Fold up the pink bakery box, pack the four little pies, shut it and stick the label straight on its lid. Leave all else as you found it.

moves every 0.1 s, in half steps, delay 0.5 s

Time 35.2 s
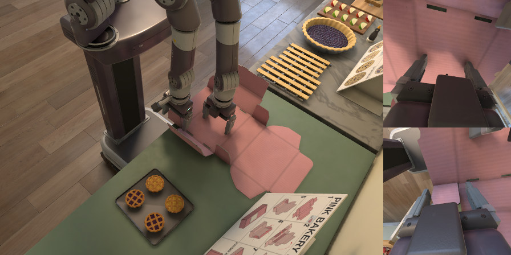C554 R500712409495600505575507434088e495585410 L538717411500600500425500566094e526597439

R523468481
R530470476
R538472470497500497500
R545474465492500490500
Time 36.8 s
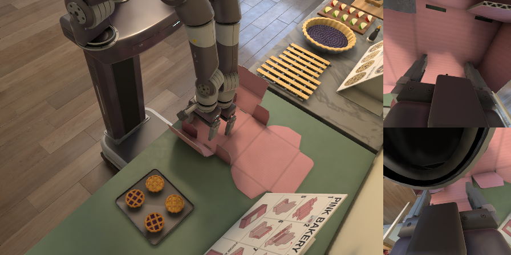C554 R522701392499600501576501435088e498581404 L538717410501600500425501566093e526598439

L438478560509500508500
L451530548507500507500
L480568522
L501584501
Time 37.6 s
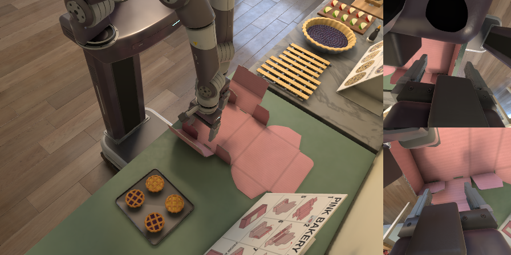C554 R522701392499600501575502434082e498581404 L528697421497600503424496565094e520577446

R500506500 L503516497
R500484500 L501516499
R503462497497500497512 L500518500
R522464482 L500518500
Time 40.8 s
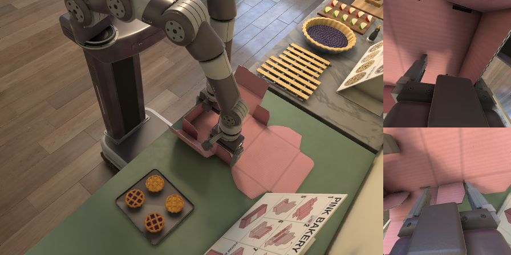C554 R539710375501600500576500435088e503599397 L531717418499600501424499565093e523595439

R463476531
R456482536
R454488542
R450498546503500506500
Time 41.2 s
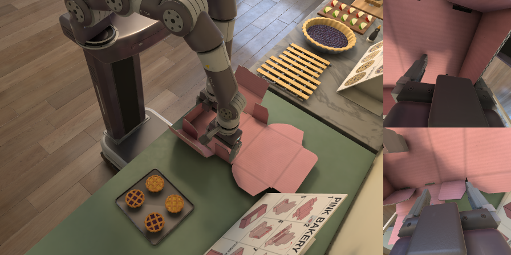C554 R537705377502600499576498435089e501592398 L531717418499600501424499565093e523595439

R448506545
R451518542
R462524533
R480524517
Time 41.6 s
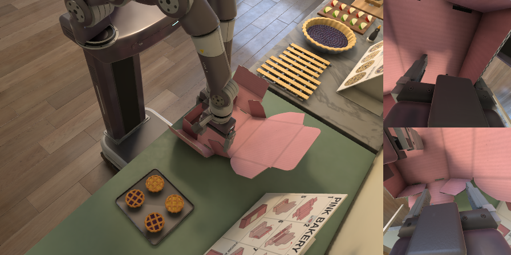C554 R531699383503600498576497435089e498583402 L531717418499600501424499565093e523595439

R500520500503500506482
R504522496
R505520494503498503493 L497512503
R504522496 L496486504
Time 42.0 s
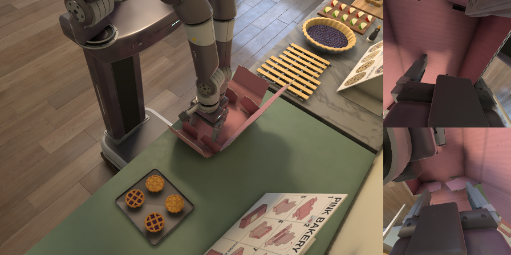C554 R523699391503600498576496435088e496579405 L531717418499600501424499565094e524595439

L495454506
L499414507
L502394513503498503500
L512414519500486500500
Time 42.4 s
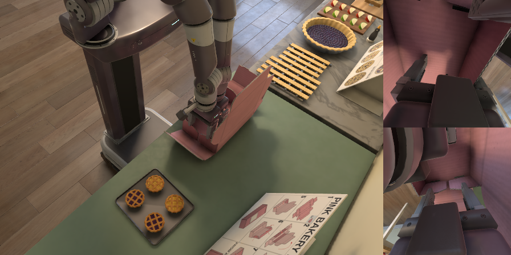C554 R521701393500600499576500435065e497581405 L531717418499600501424499565094e524595439

L527442527497468497500
L550450543491448495500
L568448556484432491460
L577454564480426487460
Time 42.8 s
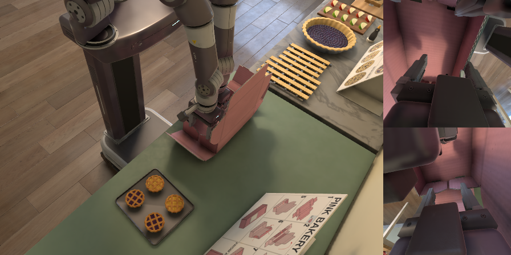C554 R521701392500600500576500435064e497581405 L531701420497600503424496565094e522581445

L577464564475428486460
Re512512492 L565474554478440488460e513478566
L552480541483454492460
L548484536485460492486
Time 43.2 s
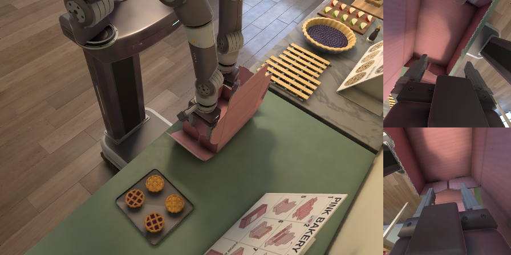C554 R521701392500600500576500435064e497581405 L540689429502600495406503535083e526569456

L551484539483458492500
L562486545475446488500
L567490548468440485500
L566500544461440486500
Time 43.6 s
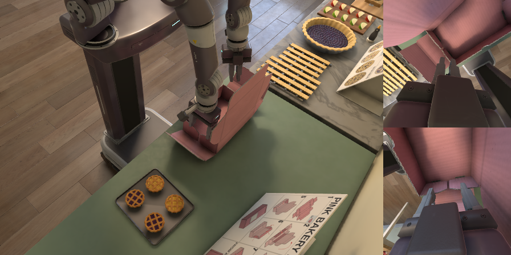C554 R521701392500600500576500435064e498580405 L553683440515597482401513490000e530563469

L561510534455446487500
L553524522450454492500
L544532508450466498500
L532536491459484506500
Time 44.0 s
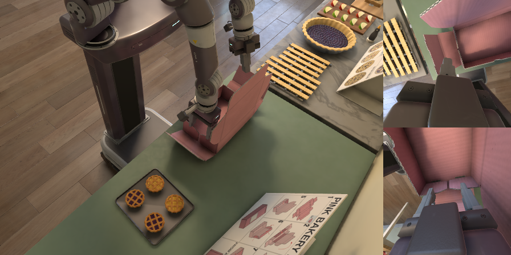C554 R521701392500600500576500435064e498580405 L565680449530591473413514452000e533561477

L518534484472498510500
R500520497501500499500 L506520487486502506500
hold
hold
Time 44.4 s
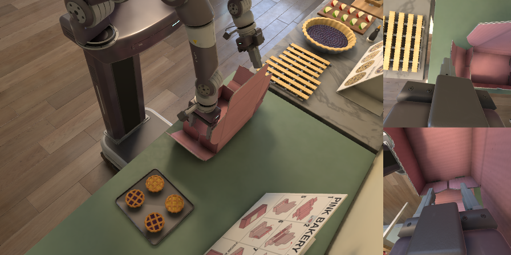C554 R521701392500600500576500435064e498580405 L577684455546577456435495424000e544571483

hold
hold
L501502496
L500502494
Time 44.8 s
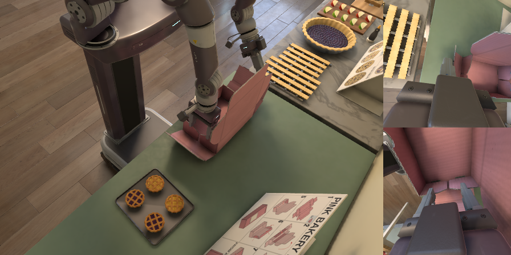C554 R521701392500600500576500435064e498580404 L579689453543573447436483425000e551578485

hold
hold
R500518497500500500500 L495506487488500510500
L486510477475498521500
L479512470473498524500
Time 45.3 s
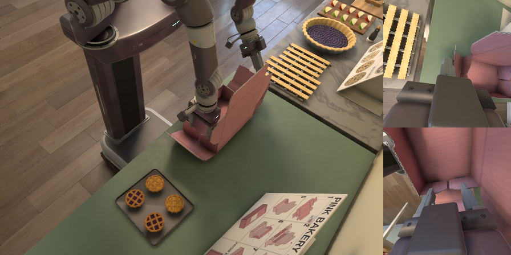C554 R521701392500600500576500435064e498580404 L579689453543573447436483425000e551578485

L472514466474500522520
L470516462477500519500
L470522462478500518533
L470530462480500517500
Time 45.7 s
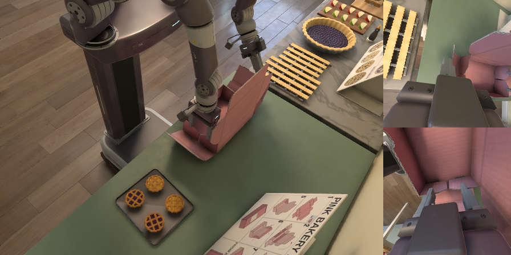C554 R521701392500600500576499435064e498580404 L578690451539572443437475426000e552579485

L470532465482502514519
L469522463497502503500
L467508462512500490500
L468500460524500479500
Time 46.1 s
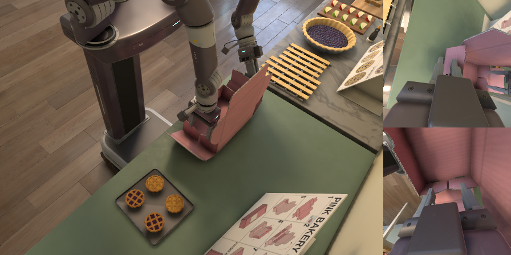C554 R521701392501600499576499435064e498580405 L572694443528565429444451433046e557588484

L472500466531502474500
L479508475533502476500
L488516484529500477496
L494524492522500482500
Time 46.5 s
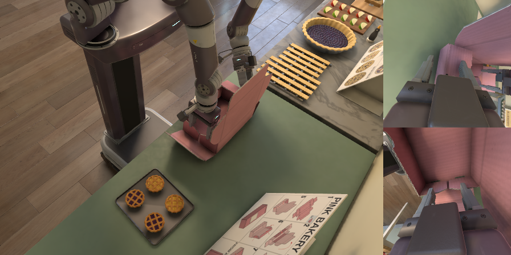C554 R521701392500600499576499435064e498580404 L565698436526563427446447435065e554594476

L500532497516500488489
L504538504511500491500
L507538507510500492488
R500508497 L507528507516500488500
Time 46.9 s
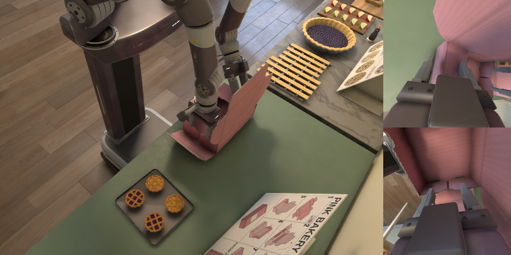C554 R521701392501600500576499435064e498580405 L561699430538571440438472427060e541590462

R500498497 L507518507522500482486
R500496497 L506508508523498481500
L505504510520498483490
L503502508514500491490
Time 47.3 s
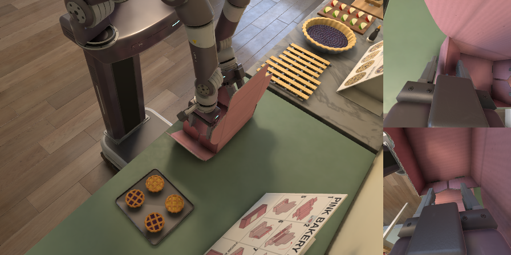C554 R521701392500600500576499435064e498580405 L561707431543573447436483425038e539596458

L502502504507500495506
hold
hold
hold
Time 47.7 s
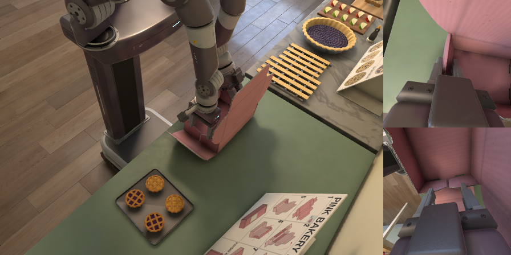C554 R522701391500600500576500435065e497580405 L562709432552574458435502424020e534598453

L500498503503500497500
L503500506514500488500
L506504508523500481500
L505510507519500485500
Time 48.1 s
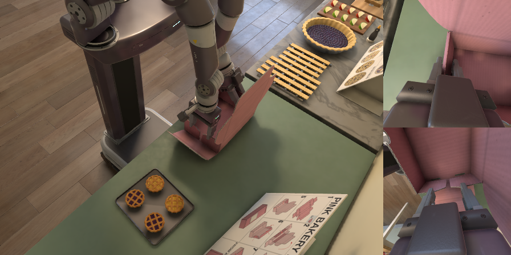C554 R522700392500600500576500435065e497579405 L563709432553574460435505424026e533598452

L500516503
hold
L499514501503500500490
L499510501504500498490
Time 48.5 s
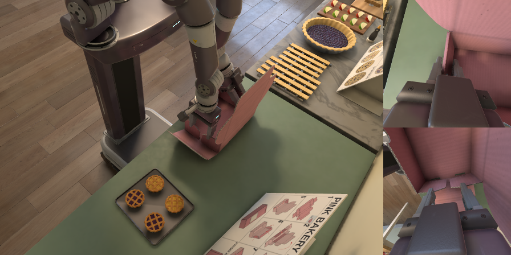C554 R522700392500600500576500435065e497579405 L563709433559573466436516425028e531598450

L499510501503500497490
hold
L497510500503498497500
hold
